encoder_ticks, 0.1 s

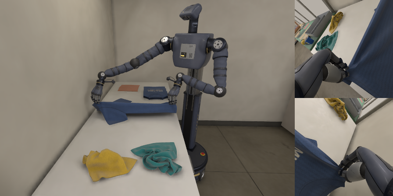R joints 47 39 -24 32 75 -52 -73, 650 -509 950, 11 -17 -98, 82 57 0, 1, tips 15 36 125, 22 53 126, 5 50 127, -12 47 122, -27 49 109. L joints 19 17 -80 120 -15 -99 77, 315 -19 952, 0 0 -100, -100 1 0, 0, tips 15 -37 125, 22 -52 126, 4 -52 126, -13 -47 122, -28 -49 110. Torso joints 883. Base. Camera 1410 540 1487, -75 -54 -38, -59 81 0
2581,2486,1778,2413,2904,1451,1212,1,15,36,125,22,53,126,5,50,127,-12,47,122,-27,49,109,2268,2237,1141,3408,1881,918,2920,0,15,-37,125,22,-52,126,4,-52,126,-13,-47,122,-28,-49,110,883,0,0,2048

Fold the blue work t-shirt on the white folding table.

2584,2484,1778,2406,2904,1452,1207,0,18,61,115,20,39,121,5,40,122,-12,47,122,-28,49,109,2306,2243,1106,3407,1908,911,2959,0,22,-84,96,18,-24,111,5,-38,118,-12,-47,122,-28,-49,110,884,0,0,2048
